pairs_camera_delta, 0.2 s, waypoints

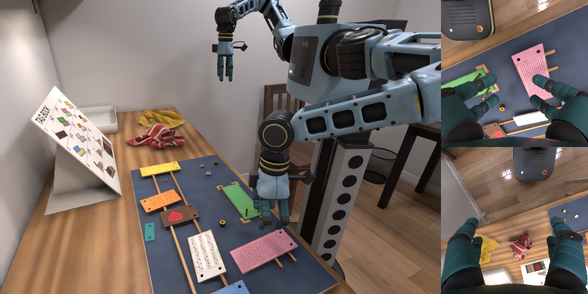R 17 -305 979, -2 90 43, 8 43 -90, 112, tips 19 -66 131, 19 66 131, -19 66 131, -19 -66 131. L 107 167 534, -2 91 42, 3 42 -90, 49, tips 19 33 116, 19 -32 116, -19 -32 116, -19 32 116. Base. Camera 440, 2 -90 -43

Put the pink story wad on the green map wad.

R: position x=+0 y=+0 z=+1 | L: position x=+11 y=+25 z=-22 rotation rx=-0.4 ry=-19.7 rz=-9.5 grip=+1 thumb thumb_x=+0 thumb_y=-1 thumb_z=+0 index index_x=+0 index_y=+0 index_z=+1 middle middle_x=+0 middle_y=+0 middle_z=+1 ring ring_x=+0 ring_y=+0 ring_z=+1 | base forward=+0 left=+0 turn_left=+0.0
